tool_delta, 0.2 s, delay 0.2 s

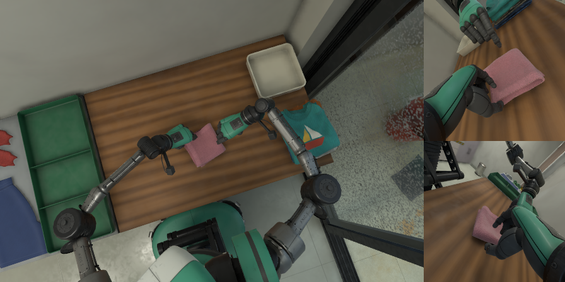R 55 1092 191, -24 96 -15, -85 -28 -45, 25, tips 15 19 124, 15 75 125, 6 44 74, -10 41 66, -22 39 60. L -94 1126 185, 9 100 4, -85 10 -52, 20, tips 15 -22 124, 15 -72 125, 7 -43 74, -10 -40 66, -21 -39 59. Base. Camera 1164, 0 99 17, 100 0 0

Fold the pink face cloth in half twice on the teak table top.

R500500501500500500499t500499500i500500500m500500500r500500500l500500500 L500500503500500500499t500500500i500500500m500500499r500500500l501500500 B500500500
